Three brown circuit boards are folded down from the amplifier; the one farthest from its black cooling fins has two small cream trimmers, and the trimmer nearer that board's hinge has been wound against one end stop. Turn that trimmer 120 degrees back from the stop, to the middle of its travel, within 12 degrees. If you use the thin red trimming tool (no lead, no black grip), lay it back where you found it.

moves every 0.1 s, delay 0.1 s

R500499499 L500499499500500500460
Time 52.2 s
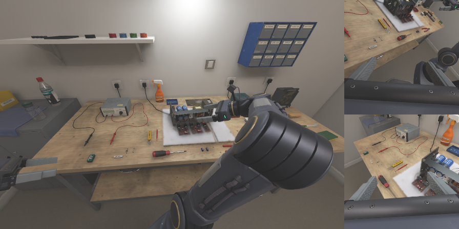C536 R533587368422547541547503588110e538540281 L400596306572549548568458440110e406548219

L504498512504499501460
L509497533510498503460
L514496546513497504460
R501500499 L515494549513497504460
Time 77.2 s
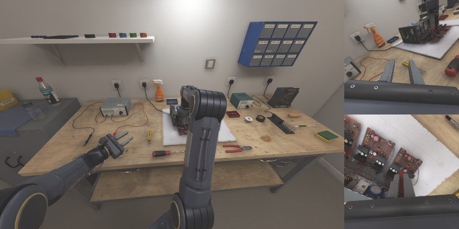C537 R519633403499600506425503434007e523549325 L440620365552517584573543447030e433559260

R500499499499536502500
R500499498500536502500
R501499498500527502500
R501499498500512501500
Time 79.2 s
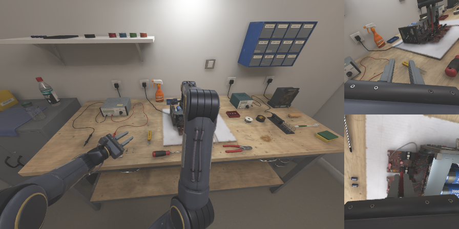C537 R519626403499600505473495596007e518548324 L440620364552517584573543447030e433559260

hold
hold
R498486497
R495476494499501501500
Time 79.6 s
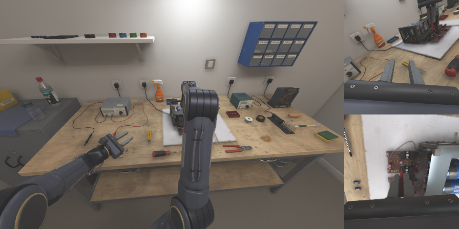C537 R519626403499600505475495597007e518548324 L440620364552517584573543447030e433559260

R483481488494504504500
R470491484489506507500
R463496481487507508500
R461498479487508508500
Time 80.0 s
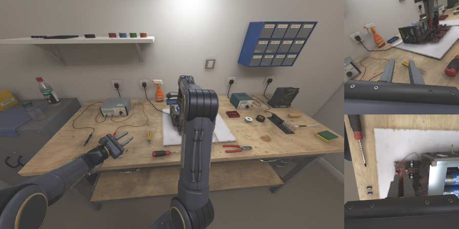C537 R510619398492600494482504598007e517548323 L440620364552517584573543447030e433559260

R460498479487508509500
R460499480486508509500
R461499480486509509500
R461498480487509509500
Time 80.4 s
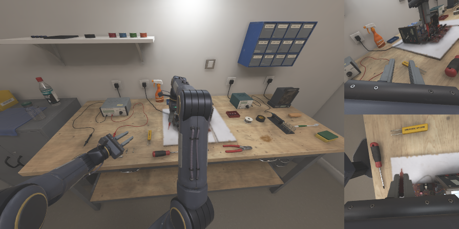C537 R492619390478594476492523597007e514549326 L441620364552517584573543447030e433559260

R461498480487508509500
R461498481487508509500
R460498481486508509500
R462497481487508509500
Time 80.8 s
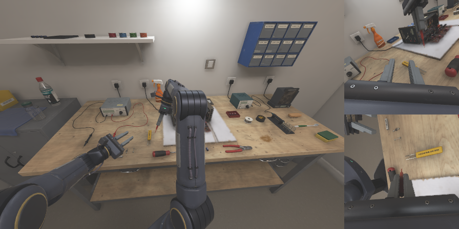C537 R473618381460582460501544590007e510551329 L441620364552517584573543447030e433559260

R461497480487509509500
R461497481487508509500
R461497482487508509500
R462498482487508509500
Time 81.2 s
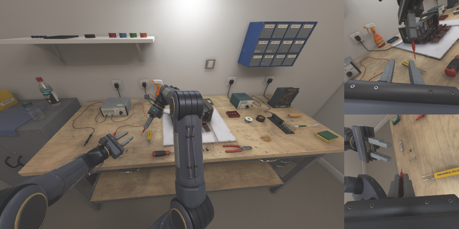C537 R457617374446569452504560580007e509552330 L441620364552517584573543447030e433559260

R468502483488508508500
R474505484490507507500
R484505488493505505500
R491502493496502502500
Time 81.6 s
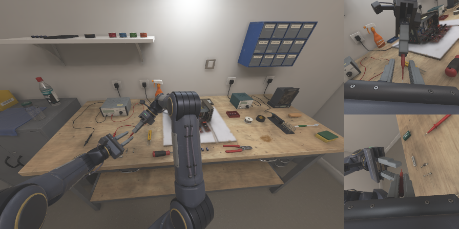C537 R444619367433552448505574567007e507553331 L441620364552517584573543447030e433559260

R497500496499501501500
hold
hold
R500499499
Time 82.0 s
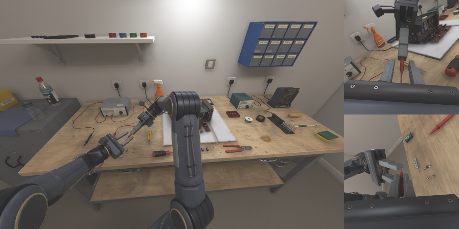C537 R443620366432551448505574567007e507553331 L441620364552517584573543447030e433559260

L500499499500500500470
hold
hold
hold
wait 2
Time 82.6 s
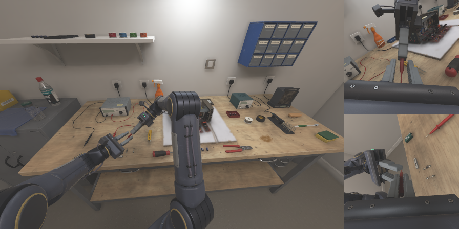C537 R443620366432551448505574567007e507553331 L441620365552517584573543446017e433559260

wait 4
R500499499500500500525
hold
hold
L500499498
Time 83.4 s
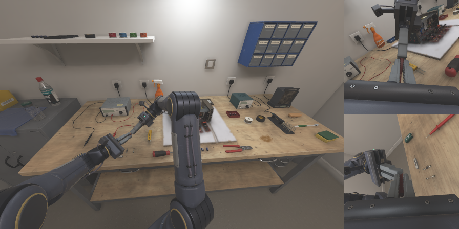C537 R442619366431551448505574567008e507553331 L441620365552517584573543446007e433559260

R501499498
hold
R508493504 L498502498498497499500
R521483515 L494507496494492497500
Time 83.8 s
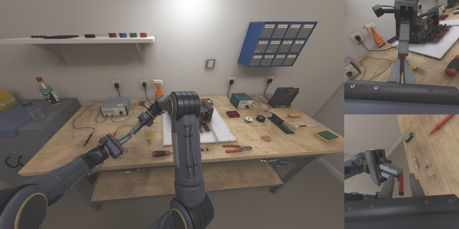C537 R443619366432551448505575566032e507553331 L441620364552517584573543447007e433559260

R532477521501499499500 L499509500490489496500
R537478520504497497500 L509510509489488497500
R540482516507495496500 L516511515489487497500
R541486510511493494500 L519511516489487496500
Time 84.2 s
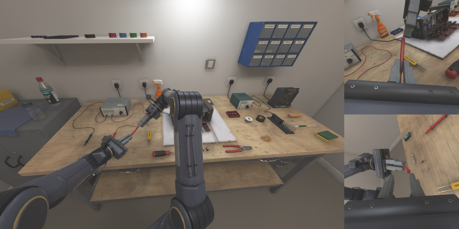C537 R455612374434554448505573569032e510553332 L441624366540526588582532453007e437557259

R540490506513491492500 L519510516490487496500
R541490505513491492500 L520510517490487496500e524505507
R540491506513491492500 L519510516489488496500e520506507
R541490506514490492500 L520510516489488496500e512508508
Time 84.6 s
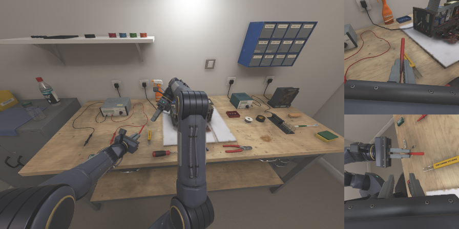C537 R475606379448571453503557582032e514551329 L450630375523540589593519467007e449559262

R541489506513491492500 L520511516489487497500e497510510
R541489507513491492500 L520511516490487497500e478514514
R531492505510493493500 L519509516490487496500e471520518
R515496501505497496500 L518508516490487496500e481525521
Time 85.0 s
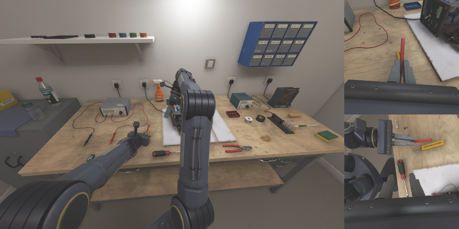C537 R493602382463585462496539592032e517549326 L459635383509553584598510484007e442565268

R503499499 L519510515490488496500
L520511515490488496500
L519514512490489496500
L515520509492491497500
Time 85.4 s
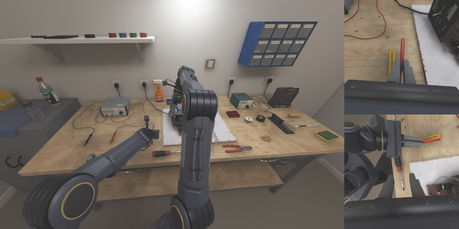C537 R495602383465586464496537593032e517549325 L468640390498566575600502501007e445577277

L509524505495494499500
L504523501499498500500
L501518499
L500511498
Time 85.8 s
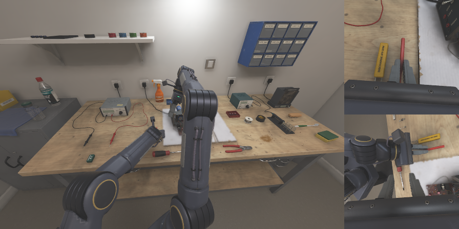C537 R494602383465586464496537593032e517549325 L471650392494571570600500508007e449585281

L500505499
L499501499
L500500498
hold
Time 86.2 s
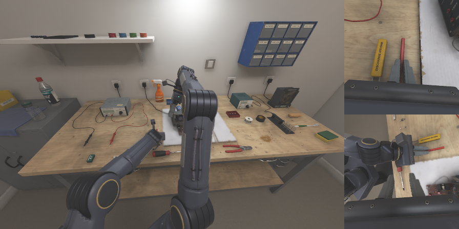C537 R494602383465586464496538593032e517549325 L471653393494570571600500508007e449586281

L500499499
hold
hold
L500499498500500500522
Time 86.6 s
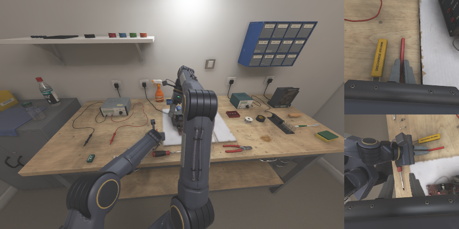C537 R494602383465586464496538593032e517549325 L471653393494570571600500508007e449586281

hold
hold
hold
hold
hold
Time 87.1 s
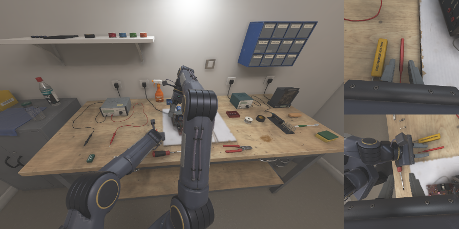C537 R494602383465586464496538593032e517549325 L471653392494571571600500508029e449586281

L500492498
L500480496
L501467490
L502458483
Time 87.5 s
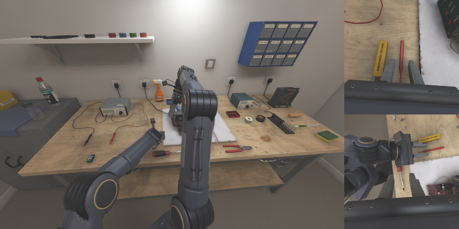C537 R494602383465586464496538593032e517549325 L471647391494571571600500508029e448581279

L502455478
L502458477e497470479
L501468482
L501486491
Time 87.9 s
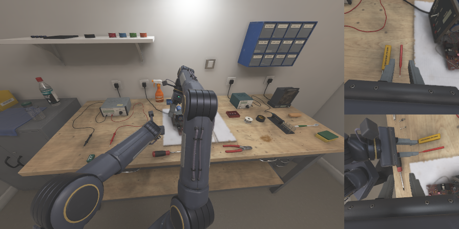C537 R494601383465586464496538593032e517549325 L472628383494570571600500508029e446568270

hold
hold
hold
hold
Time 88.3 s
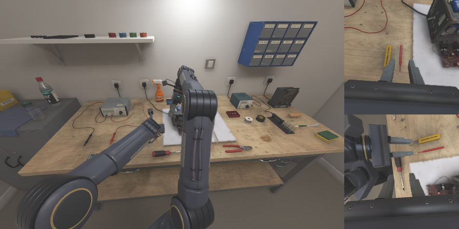C537 R494602383465586464496538593032e517549325 L472627382494571571600500508029e446567270

hold
hold
hold
hold
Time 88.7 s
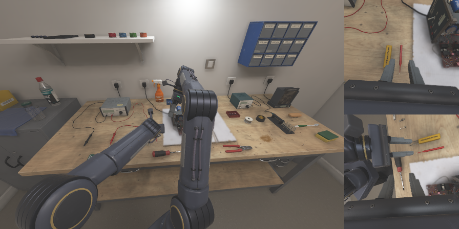C537 R494601383465586464496538593032e517549325 L472627382494571571600500508029e446567270

hold
hold
hold
hold
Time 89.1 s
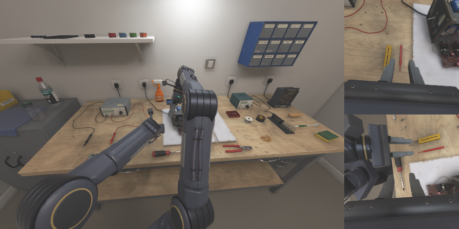C537 R494601383465586464496538593032e517549325 L472627382494571571600500508029e446567270

done
